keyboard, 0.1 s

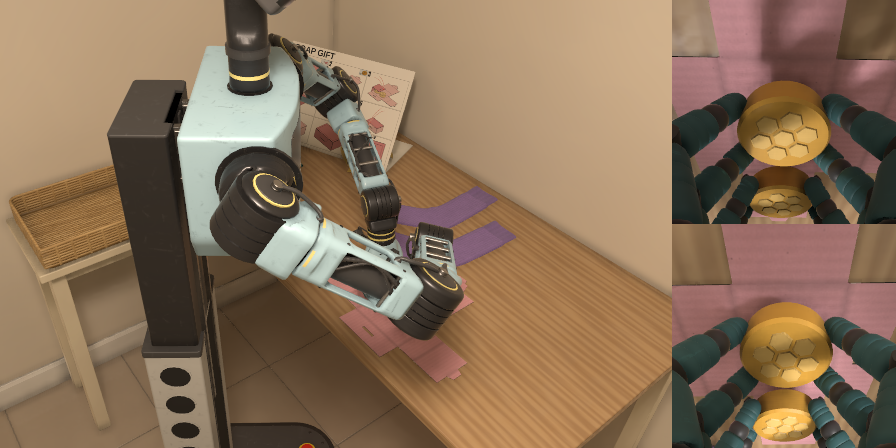R 179 980 982, -11 98 14, -80 0 -60, 45, tips 19 -29 131, 19 32 131, -19 28 131, -19 -25 130. L 131 981 1045, 10 99 -14, 80 1 61, 45, tips 19 30 131, 19 -30 131, -19 -28 130, -19 27 131. Base. Camera 1032, 2 61 80, 100 -3 0

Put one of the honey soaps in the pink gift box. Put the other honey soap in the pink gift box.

R> a2 f5 x14 L> a1 f5 s2 x15
